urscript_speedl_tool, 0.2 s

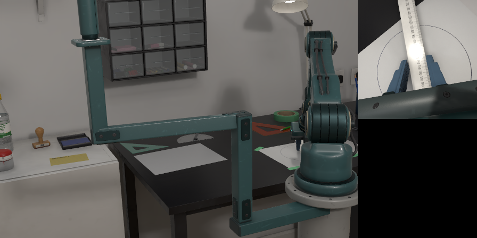R 431 610 1697, 5 82 57, 100 0 -9, 33. Camera 630, -1 27 96, 100 5 0

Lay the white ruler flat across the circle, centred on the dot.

speedl(in_tool([-0.005, 0.002, 0.009, 0.00, 0.00, 0.00]), a=5)
rq_move(202)
